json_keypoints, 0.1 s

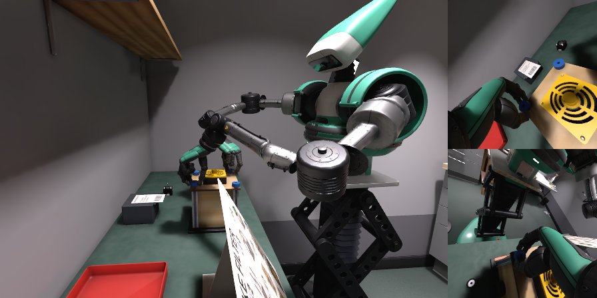R 379 -102 176, -1 -1 -100, -78 63 0, 20, tips 14 28 124, 24 63 126, 7 63 124, -10 40 61, -21 40 55. L 518 39 182, -1 -1 -100, -93 36 0, 20, tips 15 -29 124, 23 -63 125, 6 -64 125, -10 -43 55, -22 -42 50. Base. Camera 473 798 450, -7 -98 -21, -100 7 0
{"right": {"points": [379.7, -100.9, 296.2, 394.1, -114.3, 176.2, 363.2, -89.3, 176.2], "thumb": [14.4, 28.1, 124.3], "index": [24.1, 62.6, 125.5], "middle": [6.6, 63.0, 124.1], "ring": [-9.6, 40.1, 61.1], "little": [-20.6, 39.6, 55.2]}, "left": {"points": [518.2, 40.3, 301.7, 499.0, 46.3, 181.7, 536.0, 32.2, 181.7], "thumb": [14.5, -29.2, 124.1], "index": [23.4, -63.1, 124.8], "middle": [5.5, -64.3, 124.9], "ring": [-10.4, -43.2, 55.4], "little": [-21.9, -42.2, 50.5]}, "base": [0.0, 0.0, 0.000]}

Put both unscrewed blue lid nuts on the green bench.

{"right": {"points": [380.0, -99.6, 297.8, 390.3, -105.7, 177.8, 367.3, -95.9, 177.9], "thumb": [16.7, 44.9, 119.6], "index": [22.3, 53.8, 122.6], "middle": [6.4, 58.9, 122.4], "ring": [-9.6, 40.1, 58.9], "little": [-20.7, 39.9, 53.5]}, "left": {"points": [518.1, 40.7, 302.0, 505.7, 44.1, 182.0, 529.1, 35.1, 182.0], "thumb": [16.0, -42.4, 120.7], "index": [22.4, -56.4, 122.8], "middle": [5.4, -57.6, 122.5], "ring": [-10.6, -43.5, 55.2], "little": [-21.4, -41.7, 50.7]}, "base": [-0.1, -0.1, 0.000]}
